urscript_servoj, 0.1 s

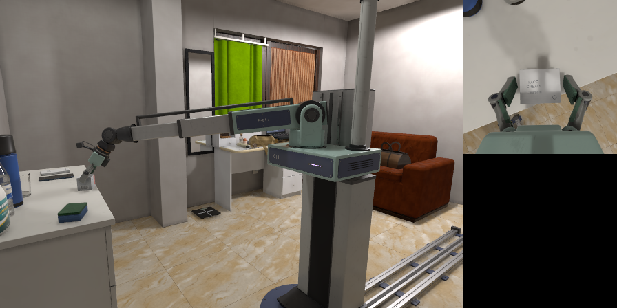R joints 39 83 198 192 14 -51 155, 830 -574 898, 54 -20 -82, -34 -94 0, 84. Torso joints 691. Base. Camera 923 765 1212, -54 -82 -17, -84 55 0
servoj([0.6783, 1.4566, 0.198, 0.192, 0.2422, -0.8859, 2.7118])
rq_move(33)
set_torso([0.691])
set_base([0.000, 0.000, 0.0000])

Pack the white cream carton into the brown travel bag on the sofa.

servoj([0.6784, 1.4539, 0.198, 0.192, 0.2427, -0.8831, 2.7105])
